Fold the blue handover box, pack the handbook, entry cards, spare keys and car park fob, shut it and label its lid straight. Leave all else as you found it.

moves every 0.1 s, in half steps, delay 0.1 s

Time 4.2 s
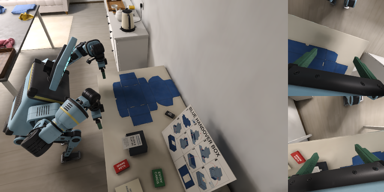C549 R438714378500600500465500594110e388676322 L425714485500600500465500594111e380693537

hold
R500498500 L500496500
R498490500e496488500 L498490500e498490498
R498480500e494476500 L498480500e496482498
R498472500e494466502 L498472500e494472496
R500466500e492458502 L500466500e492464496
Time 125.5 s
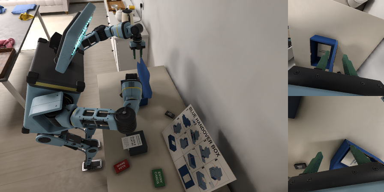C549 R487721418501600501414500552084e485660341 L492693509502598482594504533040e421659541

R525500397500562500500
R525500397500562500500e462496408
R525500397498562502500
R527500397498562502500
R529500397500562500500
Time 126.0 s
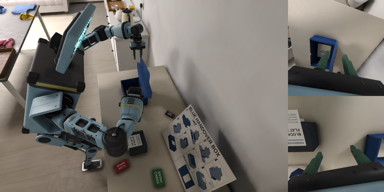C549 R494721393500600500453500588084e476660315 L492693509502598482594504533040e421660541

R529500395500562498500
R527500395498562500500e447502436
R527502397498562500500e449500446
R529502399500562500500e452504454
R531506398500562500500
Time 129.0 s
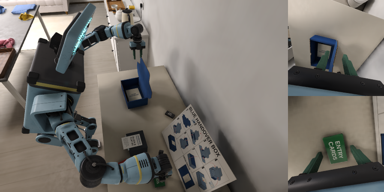C549 R530748308500600500598500518084e457671291 L492693509502598483594504533040e421660541

R500504500
hold
R500500500500500500468
hold
hold
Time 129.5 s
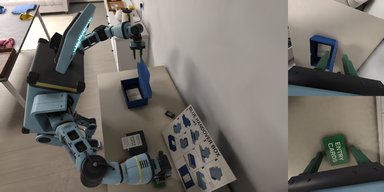C549 R530750308500600500598500518084e458672292 L492693509502598482594504533040e421660541

hold
hold
hold
R500500500500500500493
R500500500500500500504
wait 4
R500486500
R500470502e496482496
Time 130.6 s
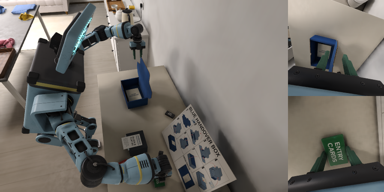C549 R530749308500600500598500518057e458672292 L492693509502598482594504533040e421660541

R496446510
R493428522
R492418536500498500500
R488416549
R485428561500498502500
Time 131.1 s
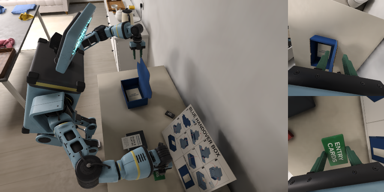C549 R528732313501600500598500519057e455667290 L492693509502598482594504533040e421660541

R481446571500496502500
R478468585
R476484593502498500500e517488513
R475494599502498500500e525488521
R473498601502496500500e525492523
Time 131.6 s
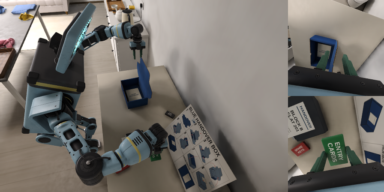C549 R522721333500600500598500521057e457663291 L492693509502598483594504533040e421660541

R473502601e531498529
R473500601e536498534
R471502601500498502500e540494542
R473496603500496500500
R473500603
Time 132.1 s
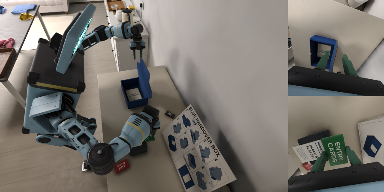C549 R513721363500600500597500523057e466662300 L492692509502598483594504533040e421660541

R473502601500498500500
R473500601e541492562
R473500601502496500500e539492566
R473500603e537494572
R473500601e536494580
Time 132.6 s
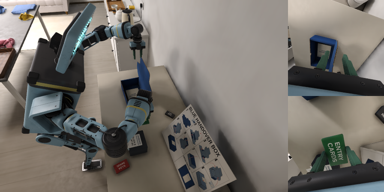C549 R506721388500600500597500526057e477660317 L492693509502598483594504533040e421660541

R475498601500498500500
R473500601500496500500
R473498603
R473500601502498500500
R473500601502498500500e512500596
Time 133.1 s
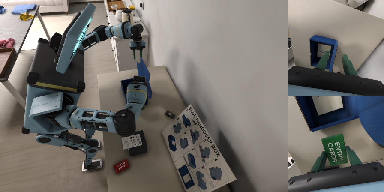C549 R497721418500600500596500528057e485660340 L492693509502598483594504533040e421660541

R473502601500496500500e507498598
R475506601e501504598
R474514595502496500500e494508590
R479516575502496500500
R486514551
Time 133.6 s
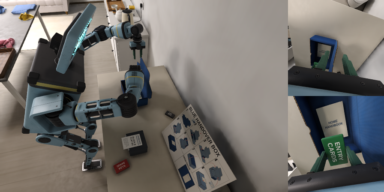C549 R489723445499600500595501531057e486661366 L492692509502598483594504533040e421660541

R493510526500498500500
hold
hold
R500500498
hold
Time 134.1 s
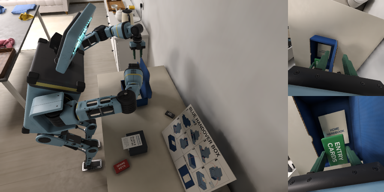C549 R488725450499600500595501532057e484662373 L492693509502598483594504533040e421660541

hold
R510508502500500498500
R520520505
R516538505
R506552502
R500558500
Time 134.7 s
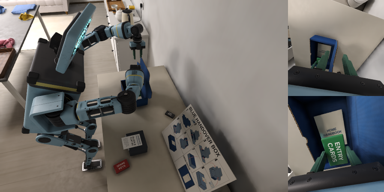C549 R491729451500600500595500532057e484665375 L492693509502598483594504533040e421660541

R500556500e498526504
R500550500e498520504
R500544500
R500532500
R500520500
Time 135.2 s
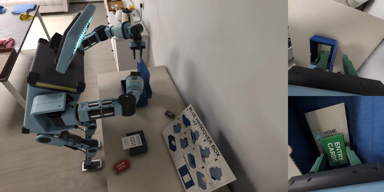C549 R491744451500600500595500532057e484672376 L492693509502598483594504533040e421660541

R500512500
R500506500500500500517
hold
R500502500
hold
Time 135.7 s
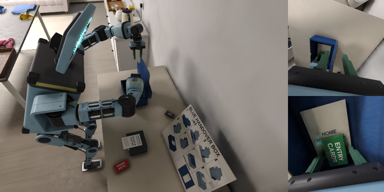C549 R491747451500600500595500532074e483674376 L492693509502598482594504533040e421660541

hold
hold
R500486500
R500466500
R498438500
R494420496e503452488
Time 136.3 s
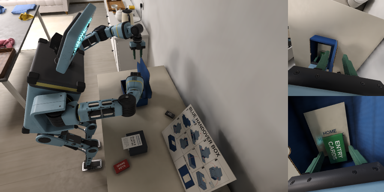C549 R491742451500600500595500532074e484672376 L492693509502598482594504533040e421660541

R493414484500494500500e505446478
R491422470500488498503
R489450442500478498500
R488470418502468498500
R485486403502462498500
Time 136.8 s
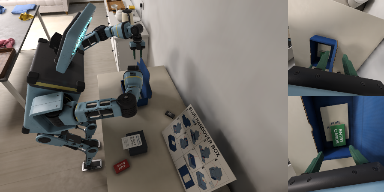C549 R489723441502600501590498544077e486661367 L492693509502598482594504533040e421660541

R485494397500460496500e497490392
R485498395500460496500e489488392
R485498395500458496500
R487498392500458496500
R487498392498458496500
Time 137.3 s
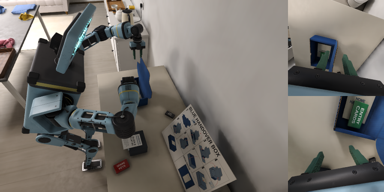C549 R485721413506600504567493574077e484659337 L492693509502598482594504533040e421660541

R485500395498458494500
R485500395498460494500e445498392
R485502395498460494500
R485502395498458496500
R485502395498458496500
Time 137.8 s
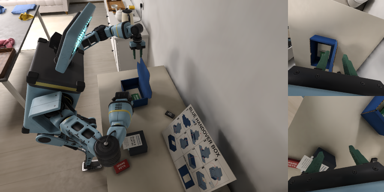C549 R482721384510599506533491594077e471659307 L492693509502598482594504533040e421659541

R487500394498460494500
R485502397496460492500
R485508397496460492500
R487514396496460494500
R487522396496460494500
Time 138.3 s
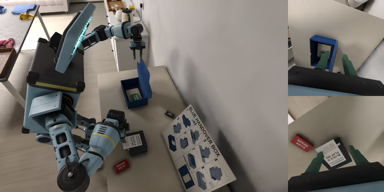C549 R479723355514599508495492600077e444665282 L492693509502598482594504533040e421659541

R487528400496460492500e380522463
R485532403496462492500e385522475
R486534405496464492500e393520485 Le500502500
R488534410496466492500e408510492
R491526434496474494500e438504497
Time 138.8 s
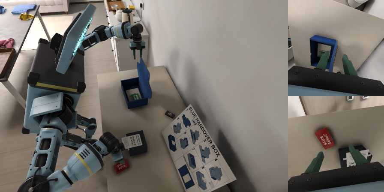C549 R476731328517598511460497592077e412670272 L492693509502598482594504533040e421660541

R494516458496484498500e464502498
R499508480498492498500e484502499
Re496502500
hold
hold
R498516502
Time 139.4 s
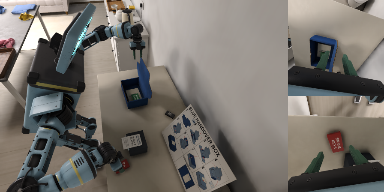C549 R475734320518598511450500587077e402671271 L492693509502598482594504533040e421660541

R498534502498498500500
R500540502
R502538502
R502534502
R502532502
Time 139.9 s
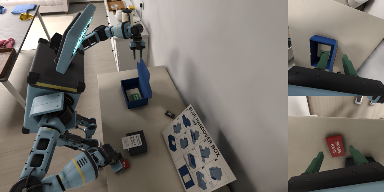C549 R475742321518598510449500586077e405670271 L492693509502598483594504533040e421660541

R504530502
R504526502
R500514500
R498504500
hold
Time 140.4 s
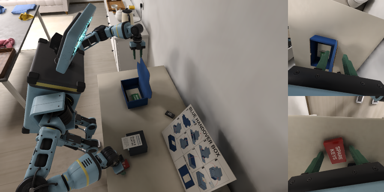C549 R476749321518598510450500586077e408670271 L492693509502598483594504533040e421660541

R500500500500500500468
hold
R502500500
hold
hold
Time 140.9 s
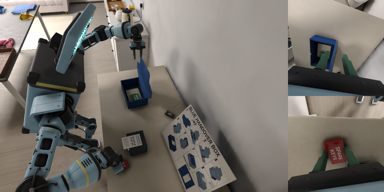C549 R476749321518598510450500586049e408670271 L492693509502598482594504533040e421660541

hold
R500500500500500500493
R500500500500500500504
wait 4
R500486500e492506500
R500470502e488508503
R498446506500502502500e488504499
R498428510500504504500e492500498
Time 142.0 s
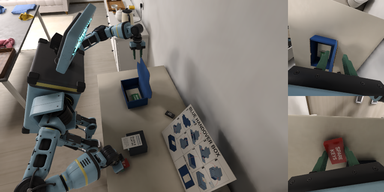C549 R476744322518598510450500586049e407671271 L492692509502598482594504533040e421660541

R499414518502508506500e500502498
R499404524502512506500e512504499
R497402526500514506500
R497406528500514508500
R500418538502510506500
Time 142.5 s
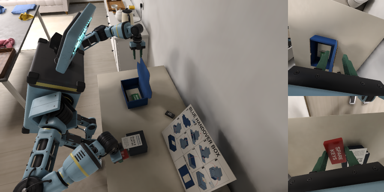C549 R475720327514599509458497591049e408671271 L492693509502598483594504533040e421660541

R500432550502508504500
R501450562500506502500
R503466574500504502500
R504484586500500500500
R504498594500498498500
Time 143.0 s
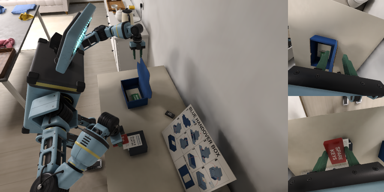C549 R475705343512599509464496593049e425666274 L492693509502598483594504533040e421660541

R503506600500496496500
R505508602500496496500e605472553 Le502500500
R505510604500496496500e605470565
R505508602500496496500e602474577
R503510602502496496500e594480588
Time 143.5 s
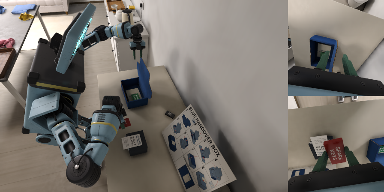C549 R475707371515599508461499592049e453659288 L492693509502598483594504533040e421660541

R505508602502498496500e587482596
R505508604500498496500e581482602
R505506604e571486607
R503502602e557486605
R503502600500500498500
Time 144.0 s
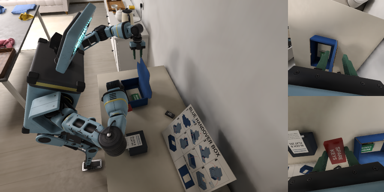C549 R476709399518598508459500591049e476654315 L492693509502598483594504533040e421659541

R503502600500502498500
R503500602
R503500604502502498500e521494605
R503500604502502498500e511490606
R503500602502504500500
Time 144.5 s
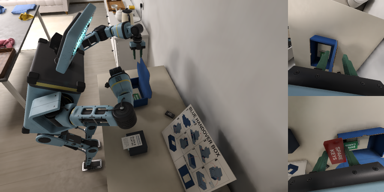C549 R476709427519598507461500592049e485652345 L492693509502598483594504533040e421660541

R503500602
R503500602500502500500
R503502600500502498500
R502516594502504498500e482508589
R504534586502504498500e480518581
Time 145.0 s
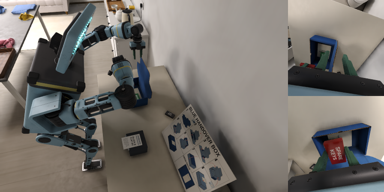C549 R475710455519598507464501593049e483653374 L492693509502598483594504533040e421659541

R503550572502504498500e481532569
R503560560502504500500e483536555
R504550542
R503534524
R502516510
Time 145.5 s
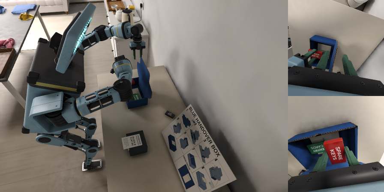C549 R475723471519598507467500594049e478660391 L492693509502598483594504533040e421659541

hold
hold
hold
R512508501500502498500
R522518503
R516536503
